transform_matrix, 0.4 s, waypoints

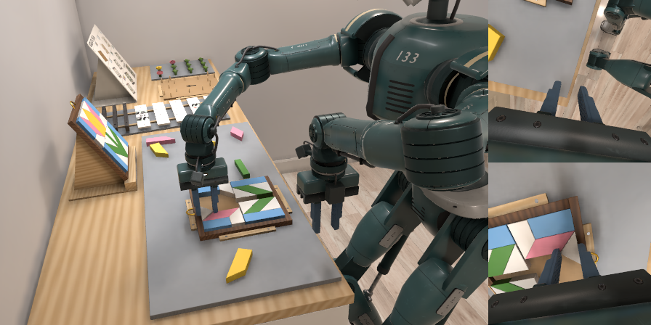R 533 -62 46, 0 0 -100, 100 1 0, 30. L 312 141 94, 1 0 -100, -100 -3 -1, 30. Base. Camera 604 845 645, -16 -87 -47, -98 21 -6
right matrix: -0.007 1.000 0.002 0.533 1.000 0.007 -0.003 -0.062 -0.003 0.002 -1.000 0.046; gripper: 0.030
left matrix: 0.032 -0.999 0.011 0.312 -0.999 -0.032 0.004 0.141 -0.004 -0.012 -1.000 0.094; gripper: 0.030
base: 0.000 0.000 0.000

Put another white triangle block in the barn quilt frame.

right matrix: -0.006 1.000 0.002 0.533 1.000 0.006 -0.003 -0.062 -0.003 0.002 -1.000 0.046; gripper: 0.045
